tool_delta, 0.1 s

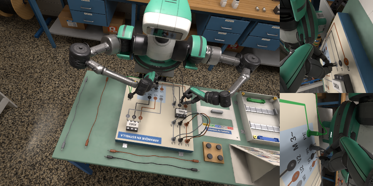R 158 781 583, 70 69 18, -25 -1 97, 1, tips 15 35 124, 16 58 126, 7 45 64, -10 42 57, -22 42 52. L 307 780 469, -67 72 -17, 26 2 -97, 1, tips 16 -36 124, 16 -58 125, 7 -44 65, -10 -43 58, -21 -41 52. Base. Camera 875, 6 83 55, 100 -7 0

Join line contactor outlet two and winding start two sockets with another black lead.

R504501505499501501499t501506499i501493498m500500500r500500500l501500500 L506500505500500500499t501493498i501507498m500500500r500500499l500500500 B500500500
